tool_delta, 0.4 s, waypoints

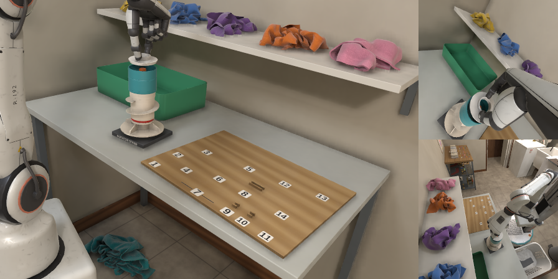R -187 275 1141, 1 100 0, 32 0 95, 23, tips 21 36 176, 22 97 178, 9 64 90, -15 60 80, -31 60 72. Base. Camera 572, 4 44 90, 100 -8 0

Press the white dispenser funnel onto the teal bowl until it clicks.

R501500511500500501484t501516497i502485497m500500500r501499501l501500500 B501500500
